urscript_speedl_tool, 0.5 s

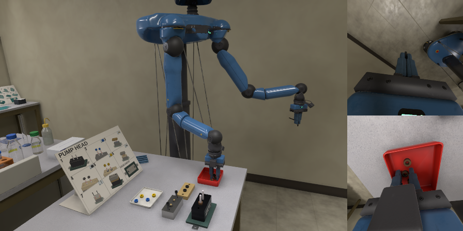R 190 641 1084, 0 100 0, -92 0 40, 23. L 808 482 1470, 0 100 0, -98 0 -18, 5. Base. Camera 659, -1 26 96, 100 4 0

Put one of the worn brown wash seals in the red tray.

speedl(in_tool([0.004, 0.002, -0.085, 0.00, 0.00, 0.00]), a=5) # right
rq_move(194) # right
speedl(in_tool([0.000, 0.000, 0.000, 0.00, 0.00, 0.00]), a=5) # left
rq_move(255) # left
set_base([0.000, 0.000, 0.000])
